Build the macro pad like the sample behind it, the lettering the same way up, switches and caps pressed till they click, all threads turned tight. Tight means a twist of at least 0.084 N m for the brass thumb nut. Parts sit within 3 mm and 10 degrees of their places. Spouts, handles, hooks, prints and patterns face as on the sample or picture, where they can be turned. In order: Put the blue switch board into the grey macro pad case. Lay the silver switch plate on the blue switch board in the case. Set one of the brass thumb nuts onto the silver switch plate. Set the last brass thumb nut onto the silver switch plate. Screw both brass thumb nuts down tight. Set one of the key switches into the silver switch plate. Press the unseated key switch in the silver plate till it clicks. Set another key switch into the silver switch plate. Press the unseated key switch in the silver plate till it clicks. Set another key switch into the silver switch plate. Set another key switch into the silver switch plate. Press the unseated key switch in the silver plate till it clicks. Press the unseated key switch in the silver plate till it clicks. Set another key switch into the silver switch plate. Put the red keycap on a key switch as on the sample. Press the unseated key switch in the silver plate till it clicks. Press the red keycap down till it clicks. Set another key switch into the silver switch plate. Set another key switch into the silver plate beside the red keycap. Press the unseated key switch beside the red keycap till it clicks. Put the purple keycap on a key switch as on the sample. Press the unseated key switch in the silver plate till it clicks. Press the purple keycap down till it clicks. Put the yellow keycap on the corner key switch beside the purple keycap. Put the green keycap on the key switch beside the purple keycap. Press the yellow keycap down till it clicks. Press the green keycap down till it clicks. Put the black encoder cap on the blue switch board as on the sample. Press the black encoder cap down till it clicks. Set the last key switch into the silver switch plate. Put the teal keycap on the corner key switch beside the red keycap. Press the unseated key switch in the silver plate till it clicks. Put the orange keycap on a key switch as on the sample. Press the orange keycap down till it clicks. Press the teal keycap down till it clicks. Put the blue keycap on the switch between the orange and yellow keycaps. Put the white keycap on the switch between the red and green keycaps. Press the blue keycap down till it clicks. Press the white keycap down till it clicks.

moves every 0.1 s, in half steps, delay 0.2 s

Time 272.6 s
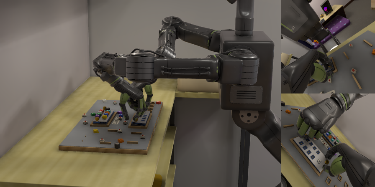C515 R500631692501600501404502473025t515527624i523567624m507568625r490540563l478539556e537561772 L492628658499600499400499508015t515472624i525443622m505441622r490460566l478460558e502571601

R507502501498432499500t500504500i501499501r500500502l501500502 Li497476504m505482505l500501501
R508502499498438499500i500496500 Li496475504m505482505
R503500500497444500500t500504500i500495500 Li494479503m506486504
R498498499499454502500t500499500i500493500l500500501 Li492484501
R498498499500464500500i500494500 Li491486501m506493503
